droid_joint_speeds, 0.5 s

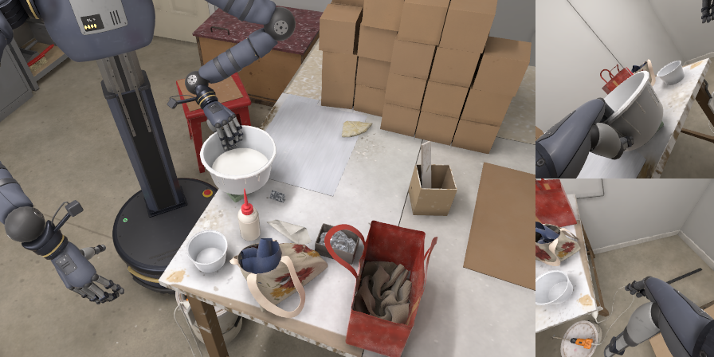R joints 65 28 -84 50 -82 46 -162, 658 -161 139, -32 43 -84, 94 10 -31, 96, tips 15 -12 123, 21 106 124, 4 106 125, -13 107 122, -28 104 102. L joints 38 54 -117 125 -41 -96 120, 332 234 110, 44 10 -89, -88 -16 -45, 0, tips 15 -35 124, 20 -47 124, 4 -49 123, -13 -55 121, -27 -73 109. Torso joints 837. Camera 1335 23 1023, -65 22 -73, 37 93 -5

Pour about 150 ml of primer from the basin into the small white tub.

[0.00, 0.00, 0.00, -0.01, 0.00, 0.00, 0.00, 0.00, 0.000, 0.000, 0.000, 0.000, 0.000, 0.000, 0.000, 0.000, 0.000, 0.000, 0.000, 0.000, 0.000, 0.000, 0.000, 0.14, -0.35, 0.22, 0.08, 0.52, -0.01, -0.38, 1.00, 0.000, 0.000, 0.000, 0.000, 0.000, 0.000, 0.000, 0.000, 0.000, 0.000, 0.000, 0.000, 0.000, 0.000, 0.000, 0.002]
